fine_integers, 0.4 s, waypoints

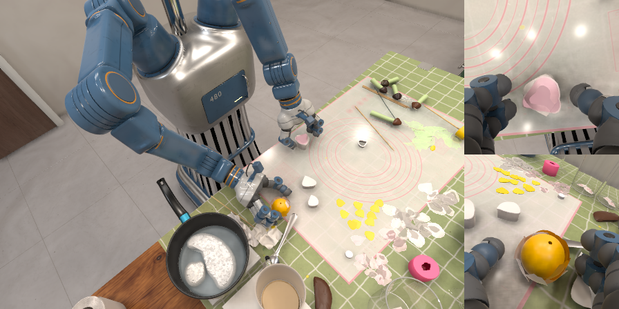R 557 -148 31, 89 32 -32, 41 -88 25, 72, tips 0 -48 116, 15 47 117, -15 47 117. L 459 57 43, 36 4 -93, -18 -98 -11, 54, tips 0 39 116, 15 -38 117, -15 -38 117. Camera 781 -370 681, -53 29 -80, 64 75 -15
55720,-14806,3112,-24018,-7568,-17991,7209,0,-4811,11616,1527,4658,11723,-1527,4658,11723,45901,5656,4283,-29984,3027,-5472,5450,0,3933,11572,1522,-3777,11721,-1518,-3777,11721

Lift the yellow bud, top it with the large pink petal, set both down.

55952,-14763,2957,-24030,-7563,-17981,7250,0,-4838,11616,1527,4693,11754,-1528,4693,11754,45987,5672,3998,-29979,3019,-5483,5489,0,3873,11584,1522,-3769,11716,-1518,-3769,11716
